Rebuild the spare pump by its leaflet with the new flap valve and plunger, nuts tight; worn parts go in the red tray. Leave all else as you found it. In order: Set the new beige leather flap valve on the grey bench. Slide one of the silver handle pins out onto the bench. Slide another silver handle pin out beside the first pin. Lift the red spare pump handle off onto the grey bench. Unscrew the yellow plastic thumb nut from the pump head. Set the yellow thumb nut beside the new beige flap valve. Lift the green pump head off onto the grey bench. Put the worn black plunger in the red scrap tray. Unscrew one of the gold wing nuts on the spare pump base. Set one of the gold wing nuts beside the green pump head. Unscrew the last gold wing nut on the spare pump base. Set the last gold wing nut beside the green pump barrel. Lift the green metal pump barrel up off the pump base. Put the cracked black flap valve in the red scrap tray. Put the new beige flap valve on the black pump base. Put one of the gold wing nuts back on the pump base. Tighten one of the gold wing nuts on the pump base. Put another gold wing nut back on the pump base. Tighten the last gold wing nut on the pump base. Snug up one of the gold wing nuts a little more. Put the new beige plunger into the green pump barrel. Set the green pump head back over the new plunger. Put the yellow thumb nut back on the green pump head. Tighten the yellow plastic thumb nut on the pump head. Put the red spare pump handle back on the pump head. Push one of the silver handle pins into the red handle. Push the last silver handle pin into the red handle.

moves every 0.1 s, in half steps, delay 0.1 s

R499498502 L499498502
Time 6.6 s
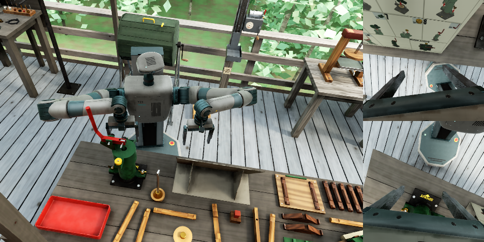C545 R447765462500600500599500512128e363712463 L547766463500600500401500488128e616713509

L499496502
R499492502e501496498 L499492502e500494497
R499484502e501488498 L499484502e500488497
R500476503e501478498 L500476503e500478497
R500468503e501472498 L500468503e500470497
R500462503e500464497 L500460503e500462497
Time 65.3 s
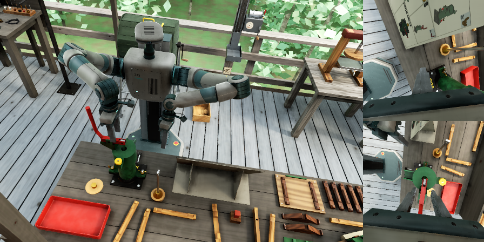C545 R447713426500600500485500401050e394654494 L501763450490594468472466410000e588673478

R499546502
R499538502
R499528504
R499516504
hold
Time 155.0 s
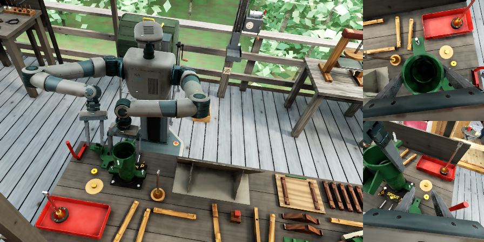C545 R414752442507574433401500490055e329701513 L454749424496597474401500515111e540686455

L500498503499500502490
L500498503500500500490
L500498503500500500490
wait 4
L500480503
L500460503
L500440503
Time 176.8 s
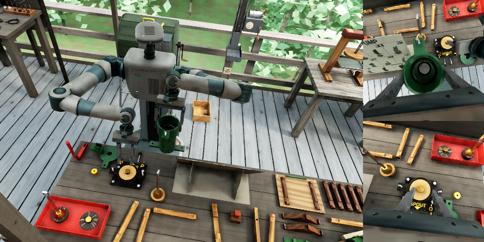C545 R451771430494590456401500514050e371704478 L504730454496597475401500515112e589679476

R414416532477486499500 L381494447e389490448
R404422531476486500500 L381494445e386492454
R396430529477486502500e386482589 L383498443e385498458
R393436526477486502500e385490599 L384498439e384502463
R395440523477486502500e391500604 L388502437e387506468
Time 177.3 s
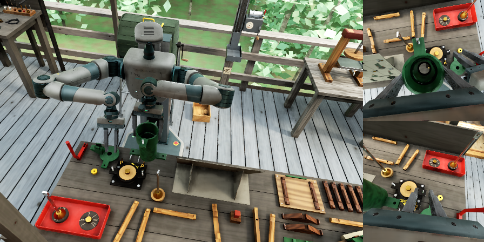C545 R432754436500581442400502503035e350697493 L478732440496597475401500515112e564677464

R401444523480488501500e400508603 L395504438e389510472
R418450521483490501500e421510591 L410506445e406512480
R437458517486492501500e441510574 L433506455e425514485
R458470514489494501500 L461510472e455514490
R472476510493496502500 L486512488e477514493
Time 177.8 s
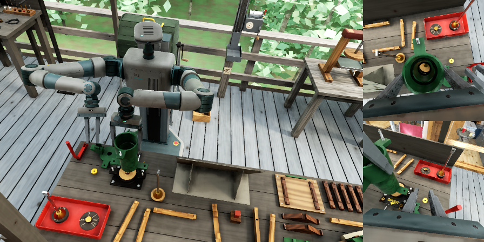C545 R412743439505572431400501494035e329697514 L456736427496597475401500515112e542680458

R485484508496498502500 L500506500e493510496
Le498504499
hold
hold
hold
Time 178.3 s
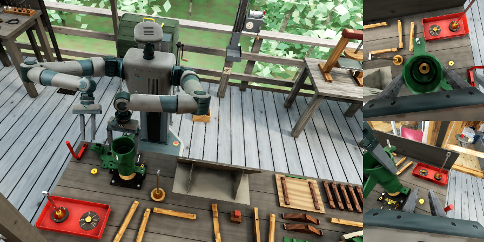C545 R408740441506570429400500492035e325698520 L453739425496597475401500515112e540682457

hold
hold
L505486504
R509496502 L507486504
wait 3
L503484505
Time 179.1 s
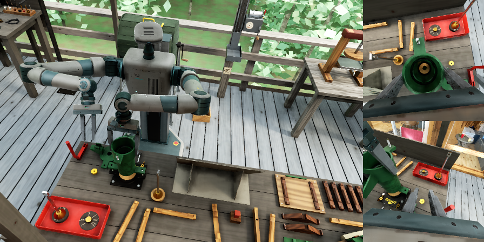C545 R408740440506570429400500492035e326698519 L454739425496597475401500515112e540682457

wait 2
L502488504
L502492504
L502496504
L503498505
L503498505
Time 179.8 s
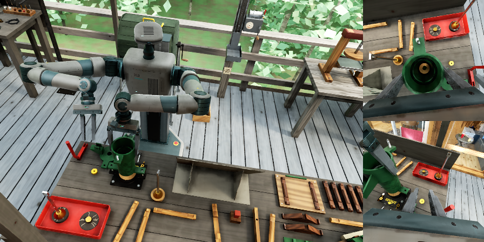C545 R408740440506570429400500492035e326698519 L454740425496597475401500515112e540683457

L503500505
L503500505
L503500505e498504499
L503500505e498504499
L503500505e497506497
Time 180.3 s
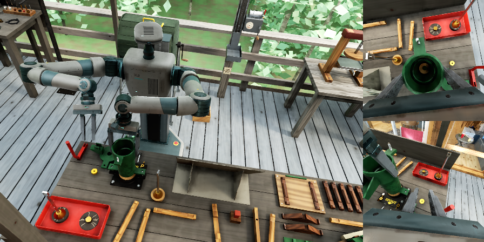C545 R408740440506570429400501492035e326698519 L454743425496597475401500515112e540684456

L503500505e497506497
L502500504e497506497
L503500503e497506497
L502500504e498504499
L503500505e498504499
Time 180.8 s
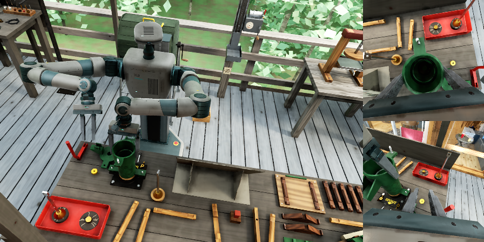C545 R408740440506570429400500492035e326698519 L454746425496597475401500515112e541686456

L503500505e498504499
L503500505e497506497
L503500505e497506497
L503500505e497506497
L502502504e497506497
